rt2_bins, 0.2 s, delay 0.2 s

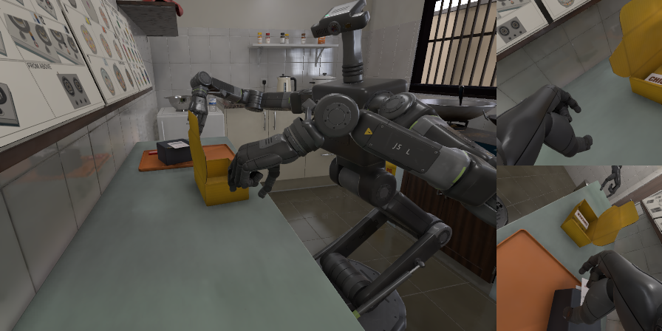R 528 -330 943, 26 0 -97, 3 100 1, 44, tips 15 7 125, 15 87 125, 6 43 74, -10 40 66, -22 39 59. L 516 300 945, 16 -27 -95, -93 28 -24, 28, tips 14 -17 124, 15 -77 125, 7 -44 74, -10 -41 66, -21 -39 60. Base. Camera 669 782 1169, -29 -90 -33, -95 31 -1

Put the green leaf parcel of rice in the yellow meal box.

0 139 93 129 128 125 128 139 128 128 128 128 128 128 128 128 128 128 128 128 128 128 128 128 128 128 128 128 128 179 128 128 128 128 128 128 128 128 128 128 128 128 128 128 128 128 128 128
